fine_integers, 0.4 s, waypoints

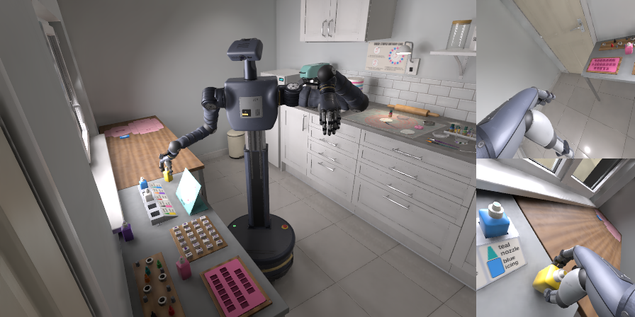R 90 -568 60, 0 0 -100, -45 -89 0, 44, tips 15 16 124, 23 75 125, 6 76 125, -10 40 66, -22 38 59. L 465 324 474, 0 0 -100, -100 0 0, 96, tips 15 12 123, 21 -106 124, 4 -106 125, -13 -107 122, -28 -104 102. Base. Camera 1537 117 860, -89 -13 -44, -11 99 -7
8962,-56755,5987,-30553,7303,52,4450,1519,1614,12430,2341,7549,12528,609,7579,12541,-955,4017,6592,-2166,3849,5905,46538,32379,47444,22217,-22210,-2,9600,1507,1203,12307,2107,-10567,12423,401,-10620,12530,-1250,-10691,12154,-2810,-10439,10221,0,0,0

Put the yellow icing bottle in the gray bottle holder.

8946,-56751,5731,-30546,7296,51,2462,1515,2078,12441,2348,7148,12539,609,7074,12558,-956,4019,6607,-2127,3810,5845,46547,32400,47430,22217,-22208,-2,9600,1507,1203,12307,2107,-10567,12423,401,-10620,12530,-1250,-10691,12154,-2810,-10439,10221,1,0,1
